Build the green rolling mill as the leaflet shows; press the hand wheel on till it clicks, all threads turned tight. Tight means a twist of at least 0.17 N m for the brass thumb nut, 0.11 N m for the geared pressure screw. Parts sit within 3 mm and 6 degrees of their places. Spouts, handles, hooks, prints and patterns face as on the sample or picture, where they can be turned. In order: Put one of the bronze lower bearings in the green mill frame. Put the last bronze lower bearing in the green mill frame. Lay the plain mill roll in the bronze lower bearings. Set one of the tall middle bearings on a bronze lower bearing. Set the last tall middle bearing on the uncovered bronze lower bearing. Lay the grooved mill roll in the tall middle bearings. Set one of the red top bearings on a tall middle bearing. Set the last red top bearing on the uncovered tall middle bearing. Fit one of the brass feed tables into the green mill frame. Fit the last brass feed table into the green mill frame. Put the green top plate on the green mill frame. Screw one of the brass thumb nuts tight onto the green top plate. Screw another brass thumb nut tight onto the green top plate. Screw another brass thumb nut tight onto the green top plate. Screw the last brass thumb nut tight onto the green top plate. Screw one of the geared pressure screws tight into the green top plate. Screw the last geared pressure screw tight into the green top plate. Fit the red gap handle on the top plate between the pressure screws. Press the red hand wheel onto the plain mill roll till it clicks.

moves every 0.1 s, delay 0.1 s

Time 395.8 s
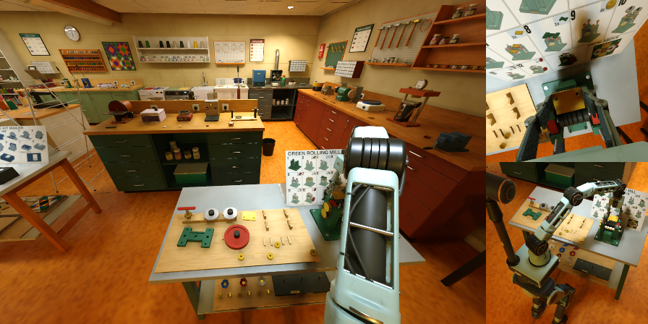C533 R614634391500600499600500507067e567546319

R499508500
hold
hold
hold
R501502499
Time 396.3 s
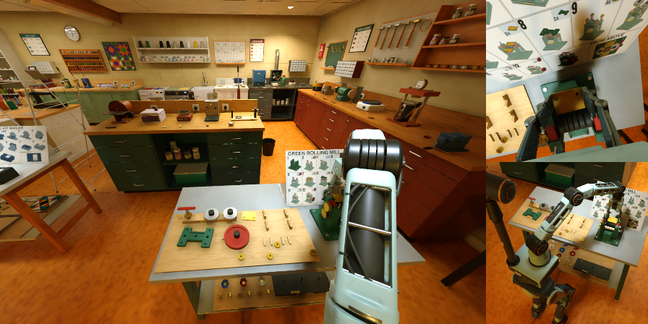C533 R614638391500600499600500506067e567547320

R501505499
R501506500
R500506500
R500506500
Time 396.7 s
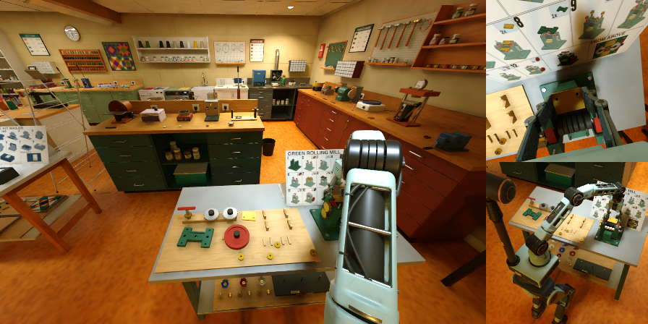C533 R615639391500600499600500506067e567547320

R500505500
R500505500
R500505500
hold
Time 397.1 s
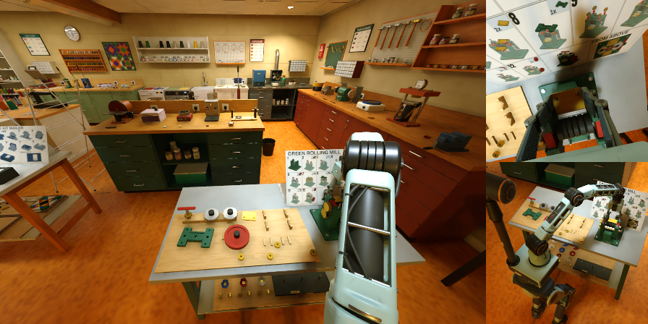C533 R615642391500600500600500506067e567548321

hold
hold
R500500500500500500510
R500500500500500500509
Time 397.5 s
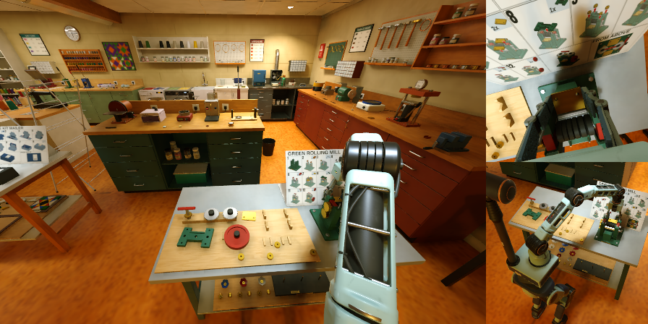C533 R615643391500600500600500506068e567548321

hold
hold
R500497499
R500491499
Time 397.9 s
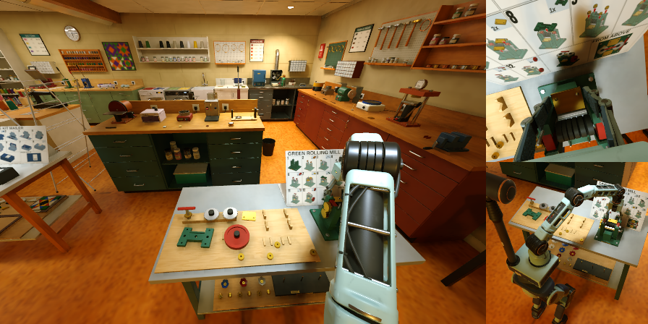C533 R615643391500600500600500506076e567548321

R500482500
R500473500
R498467500
R494466500
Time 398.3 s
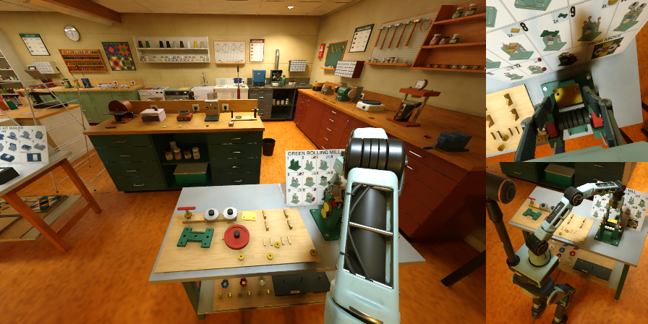C533 R614635391500600500600500506077e567546319

R483474500500501501500
R468485499
R456496498500502500500
R451504498
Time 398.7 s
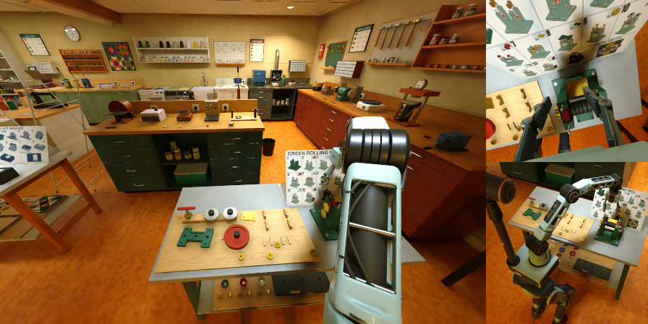C533 R607624391500600500600500505076e562540316

R449508498500502500500
R450510498499503500500
R450512498
R451513498500502501500
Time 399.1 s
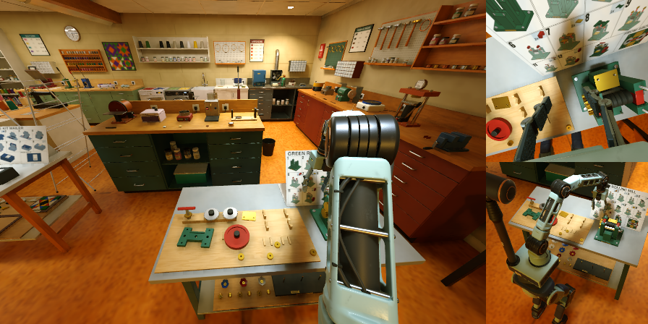C533 R585627390501600500600499502076e550532313

R451513498500502501500
R450514498500502501500
R449515499500502500500
R452514498500502500500
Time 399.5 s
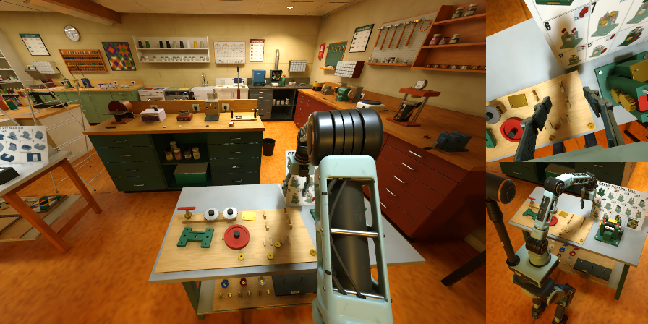C533 R563633389500600500600500499076e541530311

R452515498500502501500e477501500
R451515498500502501500
R450515498500502500500
R451515498500502500500
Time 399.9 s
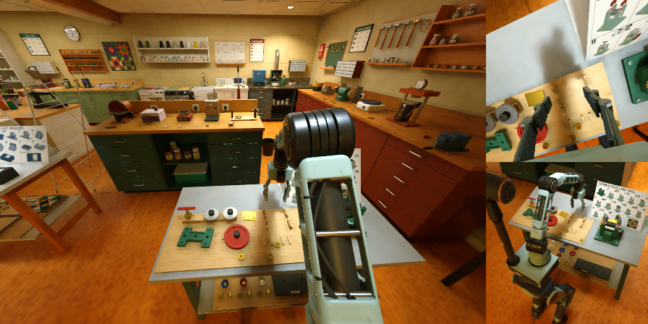C533 R538640388500600500600500495077e531530310

R452515498500502501500
R451515498500502501500
R459517499500502500500
R470522499
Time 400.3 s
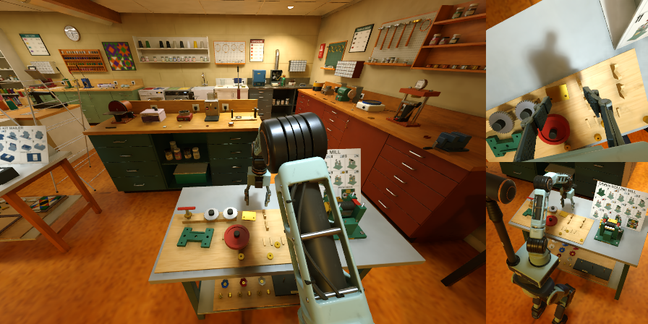C533 R517647388500600500600500492076e522532311

R483523499
R493518500
R498511500
hold
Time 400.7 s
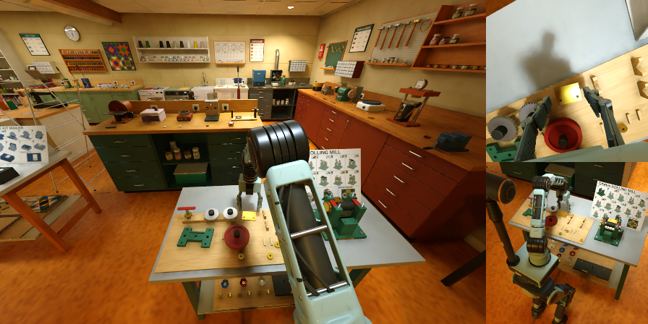C533 R511656388500600500600500491076e517537314

hold
hold
R501505501
R501511502500501500500
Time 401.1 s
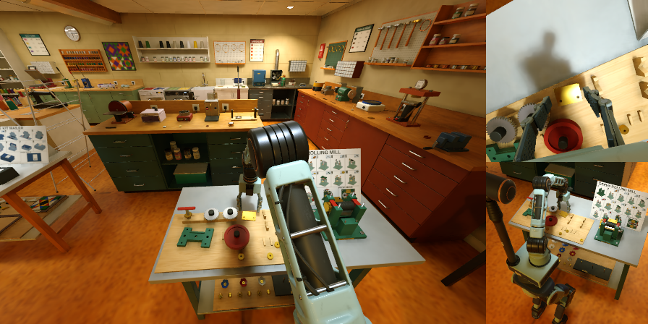C533 R511656388500600500600500491077e517537315

R501516502
R500517502
R500513501
R500506500
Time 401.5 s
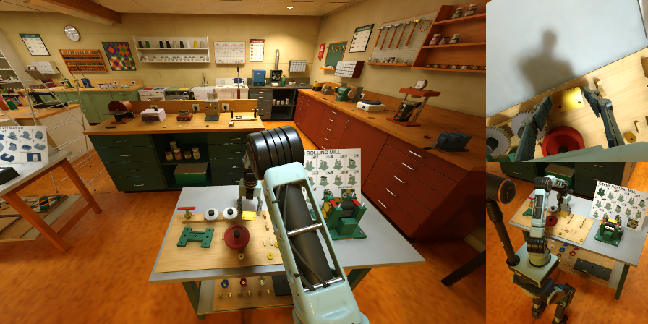C533 R511663388500600500600500490076e516540318

R500502500500500501500
hold
hold
R501500500500500500482
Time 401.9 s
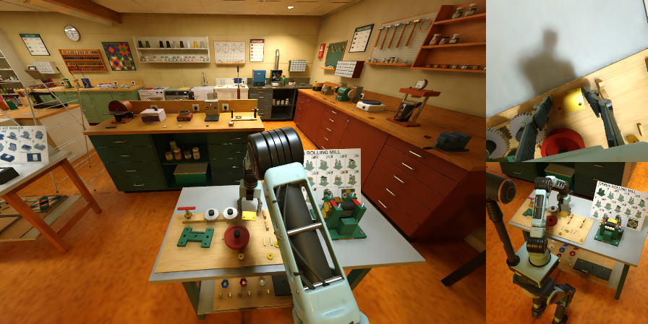C533 R511664388499600500600501490077e517541318

hold
hold
hold
hold
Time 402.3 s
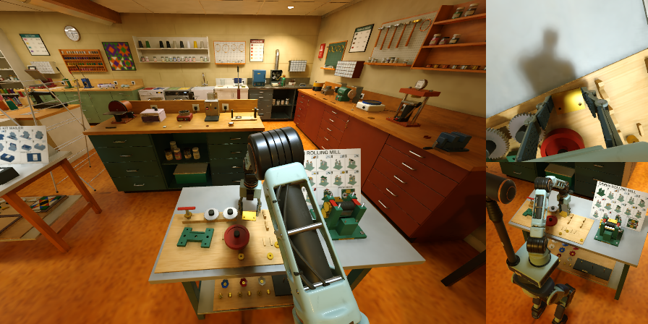C533 R511664388499600500600501490068e517541318

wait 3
R501498499
R502496498
R505496497
R508499496
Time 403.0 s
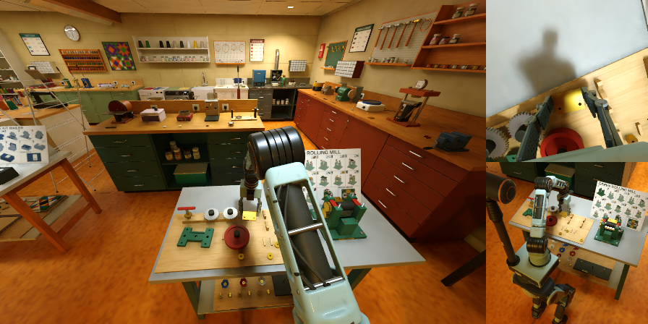C533 R511664388499600500600501490067e517540318

R506501497
R502502498
R500501499500500499500
R500500500
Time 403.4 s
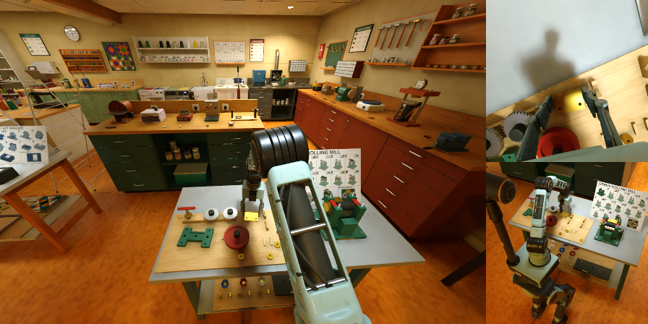C533 R514664387499600500600501490067e518540317

hold
hold
R500500500500500500510
R500500500500500500509
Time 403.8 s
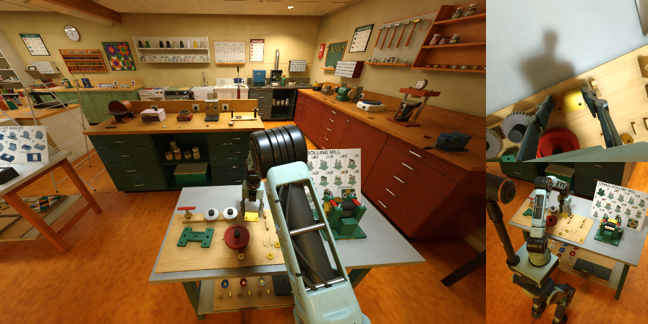C533 R514664387500600500600500490067e518540317

hold
hold
hold
R500495500
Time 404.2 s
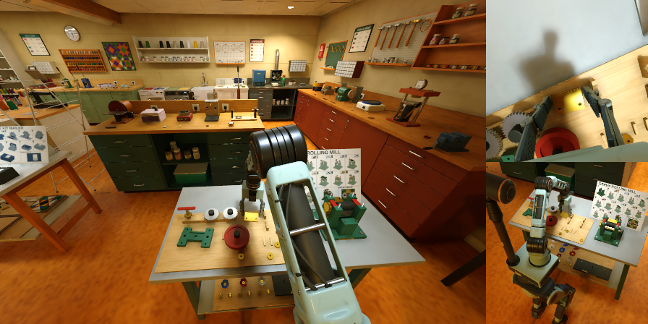C533 R514664387500600500600500490076e518540317

R500489500
R500479500
R500474498
R499481490
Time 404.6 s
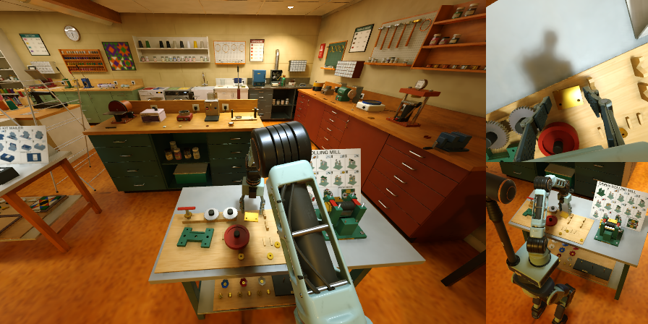C533 R514658387500600500600500490077e518537315

R498493483500500500504
R499503487
R499508494
R499507498
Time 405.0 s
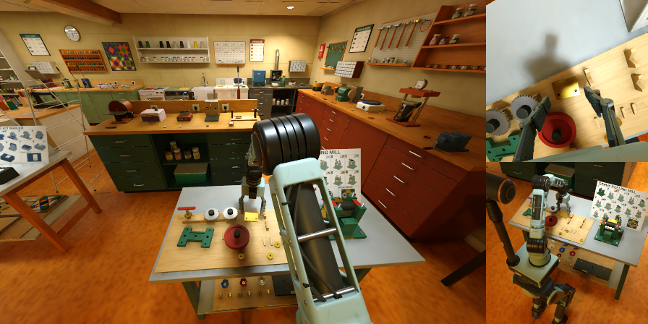C533 R514655382500600501600500490081e519532311

hold
hold
hold
R500505501
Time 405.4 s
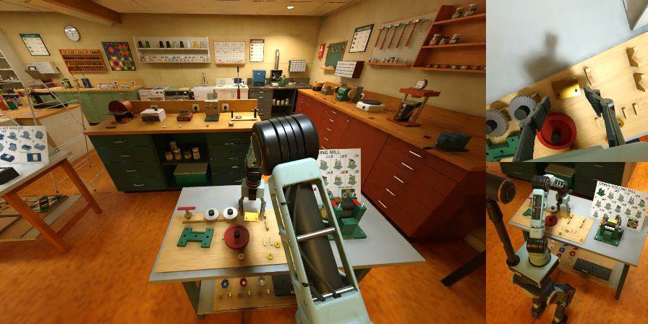C533 R513657381500600500600500490081e518533311

R501511501
R501516501
R500517501
R500513500
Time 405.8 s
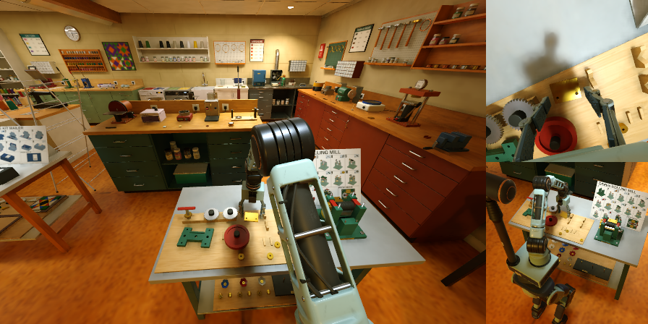C533 R513662381500600500600500490081e518535313

R500507500
hold
hold
R500500500500500500478
hold
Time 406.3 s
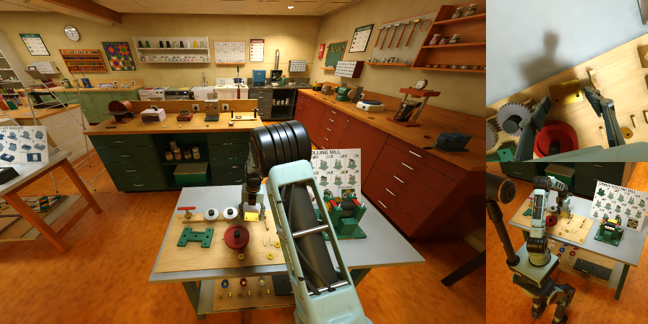C533 R513665381500600500600500490081e518537315

hold
hold
hold
hold
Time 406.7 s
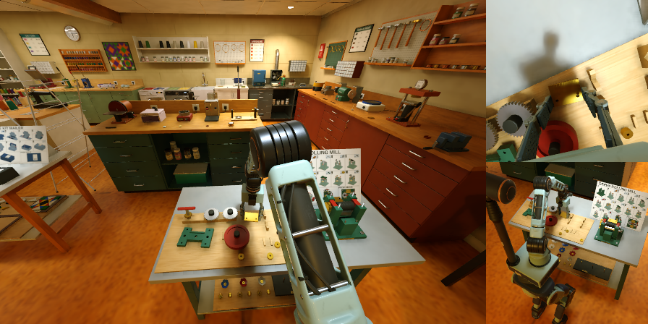C533 R513665381500600500600500490068e518537315

hold
hold
R501494500
R502487500
R505477499
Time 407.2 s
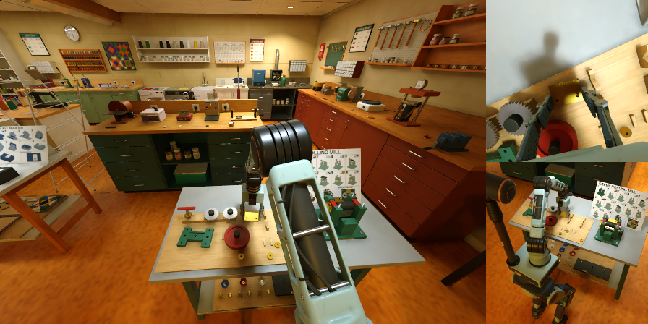C533 R514663381500600500600500490067e518536314

R511469498
R524469495499499500500
R536473493499498500500
R543476492500498500500
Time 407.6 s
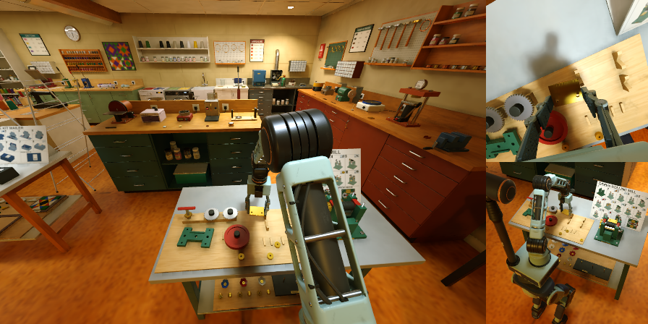C533 R521651380500600500600500491067e522530309

R546477491500498500500
R547478490500498500500
R549479490500498500500e516490488
R547479491500498499500e514492489
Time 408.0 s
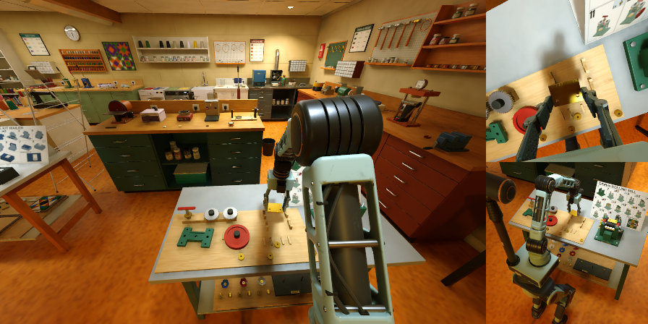C533 R542641376499600500600501495067e531524302

R547478491499498499500e516493490
R547479491499498499500
R548479491500498500500
R548478490500498500500
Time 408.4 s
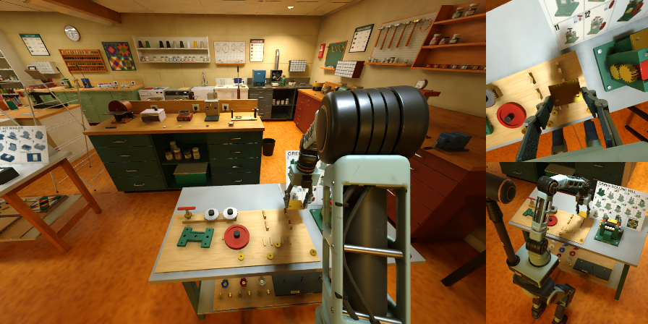C533 R563632371500600499600500498067e538520298

R547478491500498499500
R548479491500498499500
R548481491500498500500
R549487491500498500500
